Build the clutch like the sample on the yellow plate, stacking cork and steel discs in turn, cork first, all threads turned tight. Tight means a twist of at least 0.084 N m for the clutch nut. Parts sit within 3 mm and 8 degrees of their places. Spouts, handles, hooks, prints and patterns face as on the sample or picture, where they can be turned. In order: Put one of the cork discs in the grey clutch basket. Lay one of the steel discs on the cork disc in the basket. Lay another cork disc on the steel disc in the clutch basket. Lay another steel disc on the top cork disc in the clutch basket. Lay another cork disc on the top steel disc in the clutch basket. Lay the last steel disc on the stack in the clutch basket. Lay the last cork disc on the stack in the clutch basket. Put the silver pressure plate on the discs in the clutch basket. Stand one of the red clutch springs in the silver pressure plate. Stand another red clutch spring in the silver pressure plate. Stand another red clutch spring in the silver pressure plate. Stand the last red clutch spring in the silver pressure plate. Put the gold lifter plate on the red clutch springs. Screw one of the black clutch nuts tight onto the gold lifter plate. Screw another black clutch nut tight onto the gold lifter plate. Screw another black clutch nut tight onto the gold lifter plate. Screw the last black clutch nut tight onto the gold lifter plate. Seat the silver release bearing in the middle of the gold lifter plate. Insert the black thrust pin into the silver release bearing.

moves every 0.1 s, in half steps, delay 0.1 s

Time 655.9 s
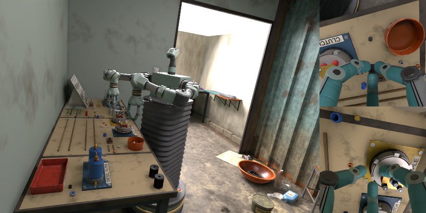C513 R415601630501600500600499498023t500480647i517510647m483510647e390549695 L466594553500600499563499422008t500511646i511494646m490494646e531550531

L435518617502454501500e404514551
L447530601502460501500
L459540580501468503500
L473548556501478503500
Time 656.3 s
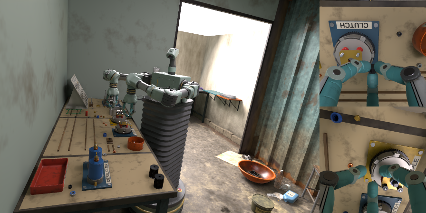C513 R415601630501600500600499498023t500480647i517510647m483510647e390549695 L457598570500600500579499438008t500511646i511494646m490494646e518553538

L483550534499486502500
L492546518
L498538508500496500500
L501524505
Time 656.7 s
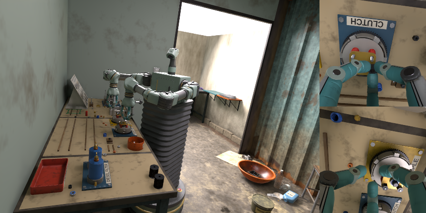C513 R415601630501600500600499498023t500480647i517510647m483510647e390549695 L454606574500600499582500443008t500511646i511494646m490494646e515559541

hold
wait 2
L503498499
hold
hold
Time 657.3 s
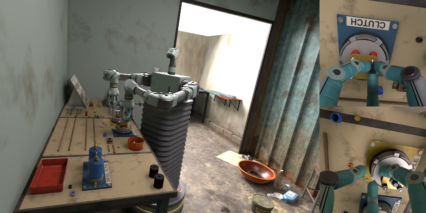C513 R415601630501600500600499498023t500480647i517510647m483510647e390549695 L454607574500600500583500444008t500511646i511494646m490494646e515560541

L507498500
L510500499
L509504501
L507508500
L504512500
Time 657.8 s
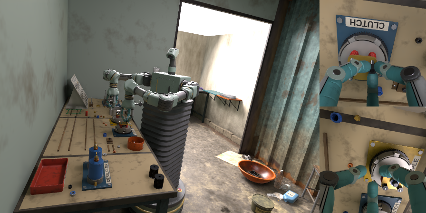C513 R415601630501600500600499498023t500480646i517510647m483510647e390549695 L455608574500600500583500444008t500511646i511494646m490494646e516561541

L503512499
L503512499
L503512499
L503512499
